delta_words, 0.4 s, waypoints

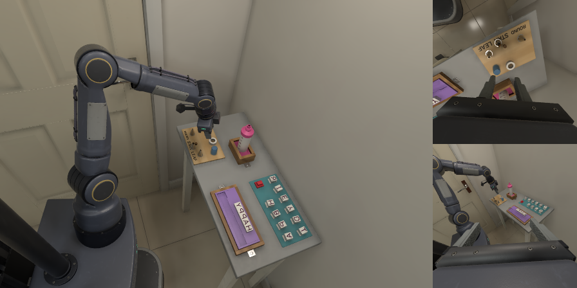R 33 549 64, 15 46 88, 96 14 -23, 110. L 68 810 693, 19 97 17, 15 -20 97, 41. Base. Camera 944, 9 79 61, 99 -11 0

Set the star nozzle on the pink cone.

R right 0 tipaway 0 L left 48 down 36 near 1 tipnear 5 ccw 37 tipright 11 close 5 B500500500
